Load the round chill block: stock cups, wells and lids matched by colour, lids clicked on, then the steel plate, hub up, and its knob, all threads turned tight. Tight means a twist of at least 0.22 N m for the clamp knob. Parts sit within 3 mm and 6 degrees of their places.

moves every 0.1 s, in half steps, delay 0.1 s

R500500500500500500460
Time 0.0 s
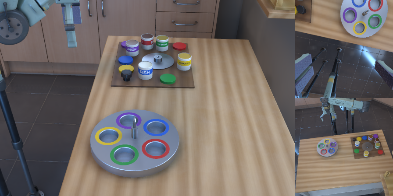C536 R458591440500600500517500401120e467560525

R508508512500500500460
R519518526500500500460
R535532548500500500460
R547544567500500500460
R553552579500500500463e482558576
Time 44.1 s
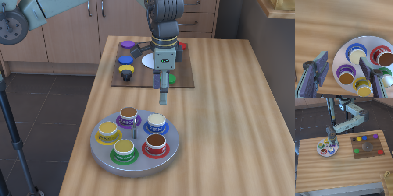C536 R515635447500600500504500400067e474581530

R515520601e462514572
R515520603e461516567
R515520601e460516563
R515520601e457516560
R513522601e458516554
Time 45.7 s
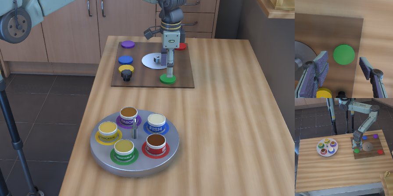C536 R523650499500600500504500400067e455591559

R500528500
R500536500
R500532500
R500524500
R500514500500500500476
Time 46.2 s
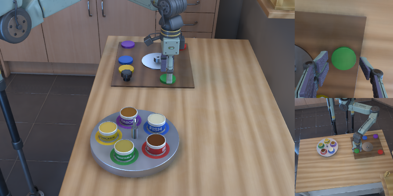C536 R523657499500600500504500400067e455595559

R500506500500502500500e498496502
R500500500500504500500
hold
hold
hold
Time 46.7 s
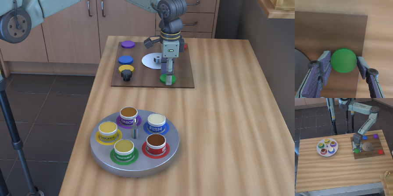C536 R523658499500600500502500400055e455595559

hold
hold
R497482493
R493462484
R483454455
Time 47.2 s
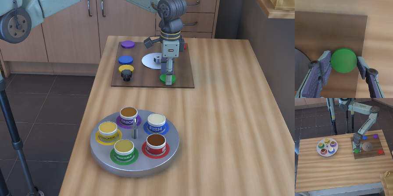C536 R522655498500600500503500400054e455593559

R475456425500502500500e522472474
R469460406e530468463
R466468401e536474456
R466472401e536478455
R464474400
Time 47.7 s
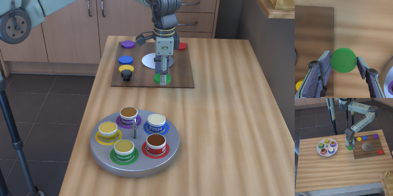C536 R515645477500600501502501400054e463586549

R465472396
R464474398
R464472398e536476434
R464472398e533472429
R466474401e529476429
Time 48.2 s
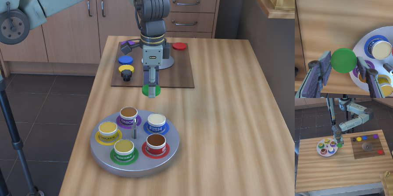C536 R505638449500600501502501400054e473580531

R466474401
R466476401
R465478396
R465488396e519486410
R465498396e515490409
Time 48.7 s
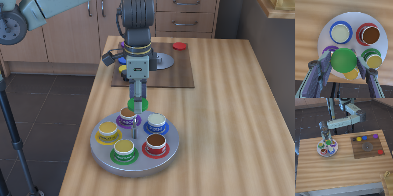C536 R496631423500600501502501400054e480576508

R468520409e513502419
R476538428e511516437
R487548456e510522463
R495542485e506520489
R498526498
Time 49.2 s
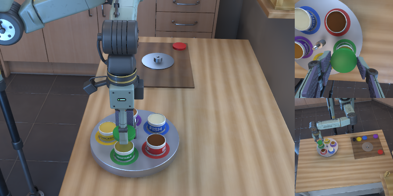C536 R490639404500600501502501400054e483579494

R500510502
hold
hold
R500514500
R500526500
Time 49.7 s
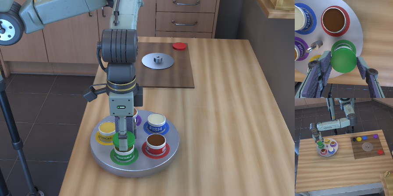C536 R490641404500600500502500400054e483580494

R500528500
R500520502
R500518502
R502520500
R502520500
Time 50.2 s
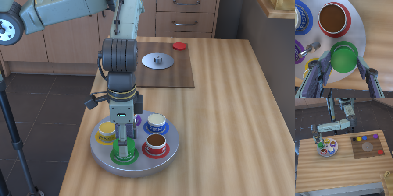C536 R489647404500600500502500400054e484583494

R502528500
R502528500
hold
hold
R502514500e500498500
R502502500500500500510
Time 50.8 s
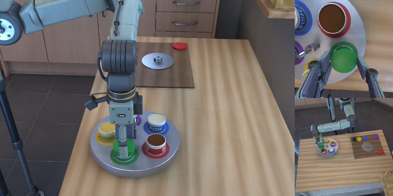C536 R489647404500600500502500400054e484583494

R500500500500500500509
hold
hold
R500494500500500500504
R502476500500504500500
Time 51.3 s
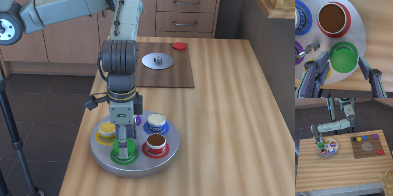C536 R489647404500600500502500400063e484582494

R501452504500508500500
R499424514500514500500e489466512
R498408530500520500500e484458525
R498420559500524500500e483466554
R498448587502524500500e483482582
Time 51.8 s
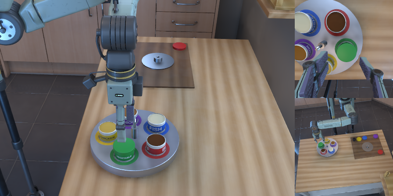C536 R489630408501600499489500401067e481575501

R496484605502524500500e481502598
R495508611502524502500e478516606
R496520614502522502500e473526609
R496522616500522500500e465528609
R495524611500524500500e460534604
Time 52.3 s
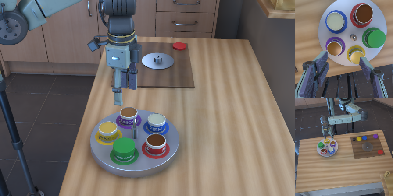C536 R488628437501600499468500405067e474578529

R495522611502524502500e453536598
R496522616502524502500e445540597
R497522612502522500500e438536589
R496522614502522500500e430538587
R496522614502524500500e424534580
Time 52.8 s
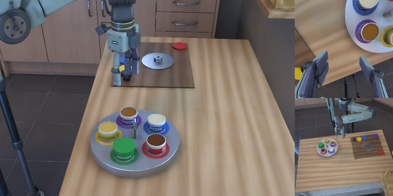C536 R487634467500600499448500414067e458589555

R497520612502524500500e411506573
R494522613502524500500e404504568
R494522613502522500500e408524560
R495522609500522500500e410530550
R497530604502524500500e410506540
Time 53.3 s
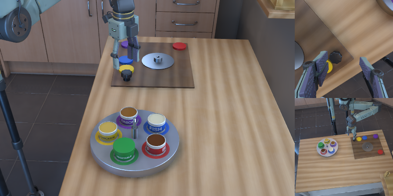C536 R486640497500600499431500427067e433595573

R497536593502524500500e420504530
R500540559502518500500e451514518
R500540527500514500500
R501524506
R500508502502504498500
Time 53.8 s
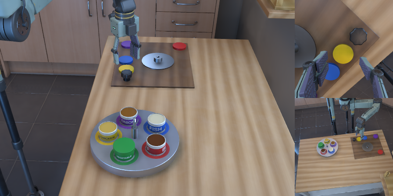C536 R485649514500600499420499441067e421598577

hold
R500500498500500500500
R500502498
R500514500
R500528502
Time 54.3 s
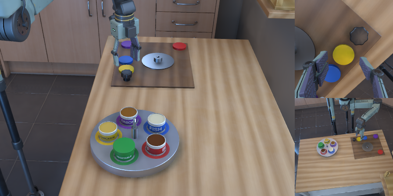C536 R485650514500600500419500441067e421599577

R502534502
R500532500
R500524500
R500514500500500500476
R500508500500496500500
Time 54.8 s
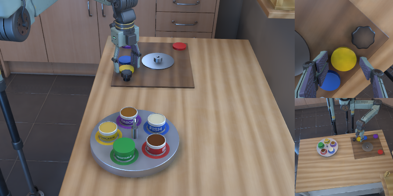C536 R485657514500600500419500441067e421603578

R500502498500494500500
hold
hold
hold
R500478500
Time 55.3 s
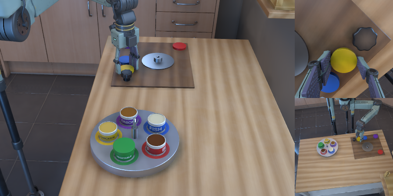C536 R485658514500600500421500439055e421603578

R500452500e500468498
R500424498
R499404494
R497398483
R498404471e516422481
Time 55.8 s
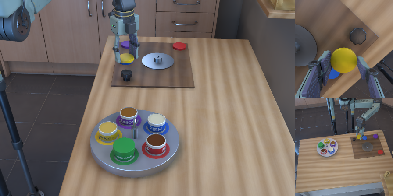C536 R485640513500600500421500439054e422593576

R496430450e520410474
R494464429e535436471
R492490410e554462466
R493502398e576484461
R491506390e586492453
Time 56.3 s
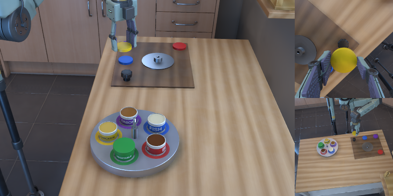C536 R484628496500600500421500439054e434577568

R491506390e583486446
R492506392e576476438
R492504392e578480431
R491506390e581494425
R491506390e587516418
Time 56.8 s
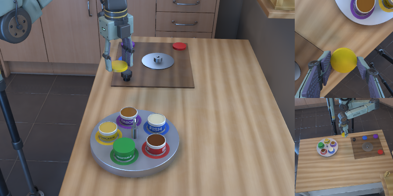C536 R481629466500600500421500439054e457573550

R492506392e582524413
R491508390
R491512390
R492516394
R492524400e540498406
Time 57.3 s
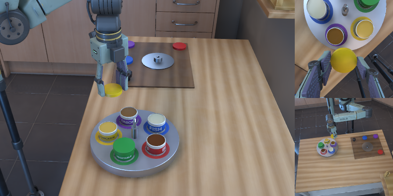C536 R479632437500600500421500439054e475575524

R494534413e530502416
R497538446
R499538477
R501524494
hold
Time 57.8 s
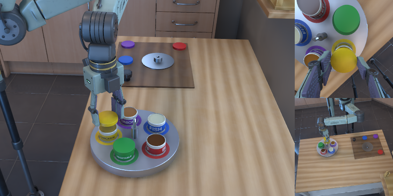C536 R478641421500600500421500439054e480578512

hold
hold
R500512502
R499526504
R500528502
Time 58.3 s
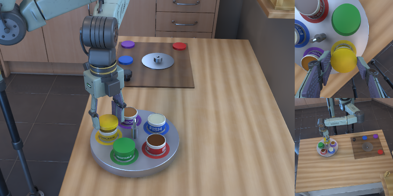C536 R478644422500600500421500439054e480579512

R500522502
R500518500
R500520500
R500520500e502504500
R500526500e502504498
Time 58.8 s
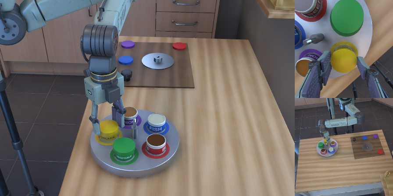C536 R477647422500600499421500439055e481581512

R502526500
hold
hold
R502512500
R502502500502500500510
R502498500502500500509
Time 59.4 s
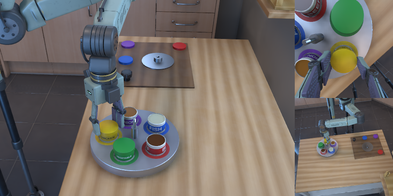C536 R478648422500600500421500439056e481580512

R500498500
hold
R500496500
R501482504
R501466515500500500504
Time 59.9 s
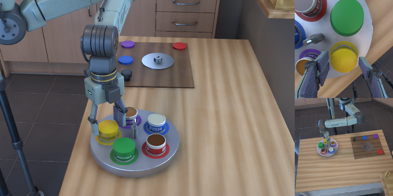C536 R478646422500600500421500439064e481580512

R502464547e479482551
R505472583e467486581
R506484606e457500605
R505496611e451510608
R507502614e443516606
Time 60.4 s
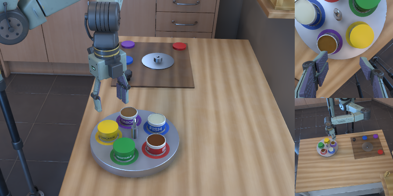C536 R479640443500600499421500439068e471578534

R508500616e433516604
R507500614e426518597
R506502616e419520591
R506502616e415522584
R507500614e413524574
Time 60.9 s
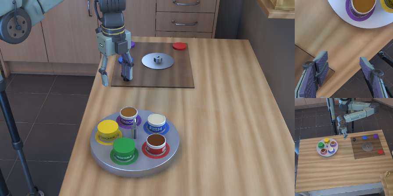C536 R481640477500600499421500439068e450584560

R507500614e410526567
R508502616e408526558
R507502614e410524548
R507504614e412524541
R507506614e418524532
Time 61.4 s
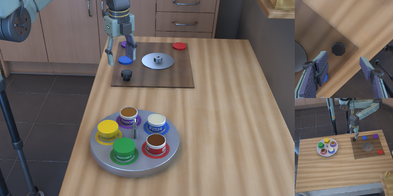C536 R482640508500600499421500439068e426591575

R509510614e425528525
R508520608e435530519
R506530595e442526514
R504538560e466522507
R502538527e483518505
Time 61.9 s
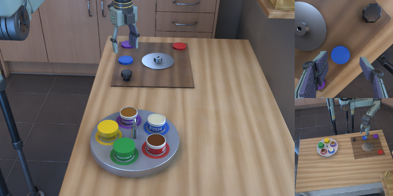C536 R483646531500600499421499439068e409599580

R503526507
hold
hold
hold
R500514500
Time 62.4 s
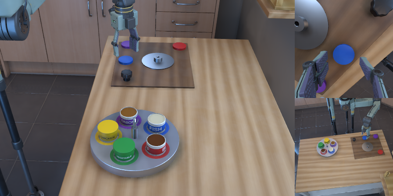C536 R484649531500600500421500439068e408600580

R500530500
R500536500
R500532500
R500522500
R500514500500500500476
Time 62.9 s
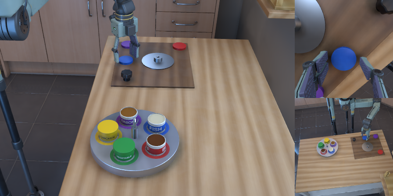C536 R484657532500600500421500439068e408604580

R500506500500498500500
R500502500500496500500
R500500500500496500500
hold
hold
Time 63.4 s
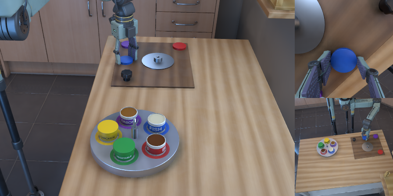C536 R484658531500600500422500437055e408605580

hold
hold
R501482494
R505462485
R512454453e540466492
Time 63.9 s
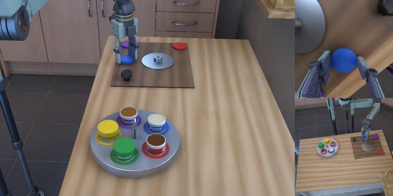C536 R484654530500600500422500437054e410603580

R520456423e569460484
R527464403
R528472398
R528478396
R528482396e591474458
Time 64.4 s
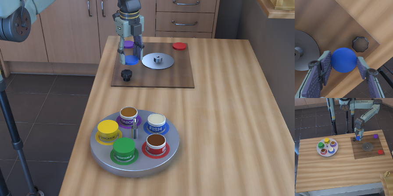C536 R491645506500600501422500437054e432595573

R527484393e590472450
R526484395e588478443
R528486396e585480436
R528486396
R529484394
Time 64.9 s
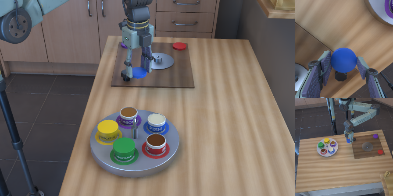C536 R498641477499600500422500437054e457588556

R528484398e570484421
R528486396e565482416
R529488394e560484410
R528490396e554490409
R528492396e548494408
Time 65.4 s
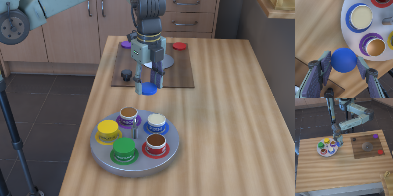C536 R507637446499600501422500437054e474584533

R524500405e539498414
R521508419e530504425
R515518446e518506453
R509526475e511514478
R503520495e502510500
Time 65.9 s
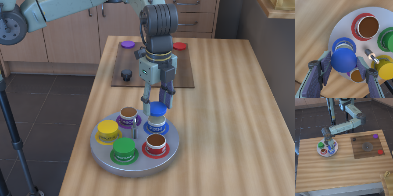C536 R511641431500600500422500437054e481585516

R500508500e499502504
Re500500502
hold
R500504500
R500514502
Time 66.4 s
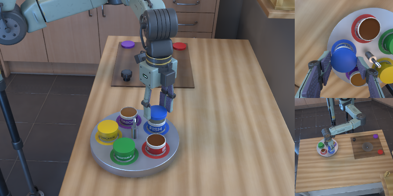C536 R511641431500600500422500437054e481586516

R500524502
R502526500
R500522500
R498518500
R500520500
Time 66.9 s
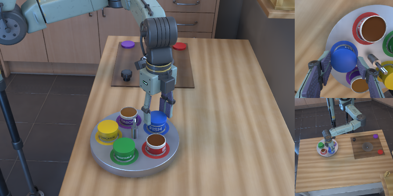C536 R511647431500600500422500437054e482589517

R500522500
R500528500
R500530500
hold
hold
R500514500
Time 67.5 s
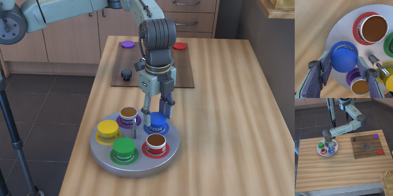C536 R511647431501600500422500437054e482590517

R500502500502500502510e498492502
R500500500500500502509
R500498500500500500500
hold
R500496500
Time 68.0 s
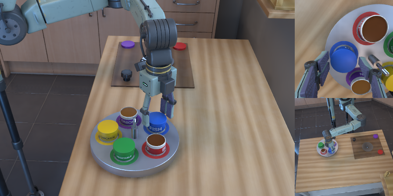C536 R511647431500600500422500437063e482589517

R501482504
R503466515500500500504
R510466549
R518474581e475490562
R523486605e465494580
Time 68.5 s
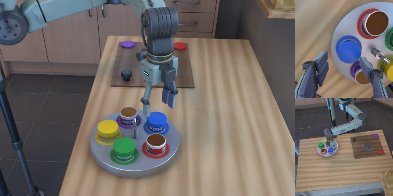C536 R513641441500600500422500437067e478586524

R524494609e463500576
R522500609e460506575
R523500611e458510571
R523500611e458508565
R524500609e457506558
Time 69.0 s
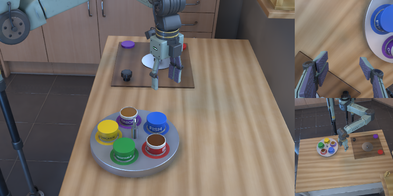C536 R519640470500600499422500437067e467588544

R523502611e456506554
R523502613e457504548
R523500611
R523500611
R523500611e464506533
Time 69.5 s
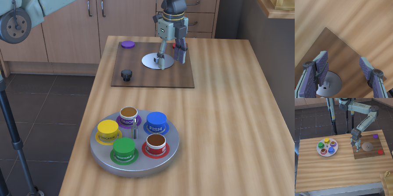C536 R525640500500600499422500437067e456590557

R523500611e468502528
R523500611e470504524
R524502609e475506519
R524502609e478504516
R523502611e483504513
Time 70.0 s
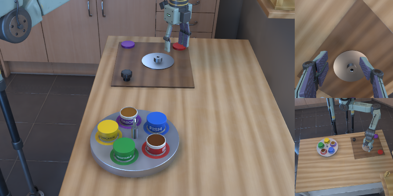C536 R531640530500600499422499437067e448592563

R523506611e490504508
R524512609e497506503
R522520601e500512502
R520528590e506516499
R512538558e504520501
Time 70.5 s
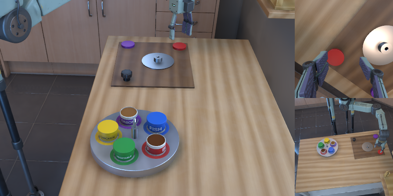C536 R537644557499600499422499437067e448594564

R506540528e502522502
R503524507e500510502
R502510500
hold
hold
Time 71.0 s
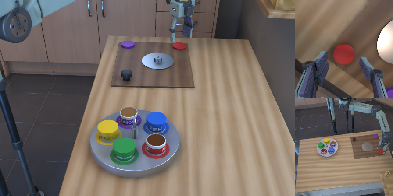C536 R538650561500600500422500437067e448597565

R500514498
R500528500
R500536500
R500532500
R500524500
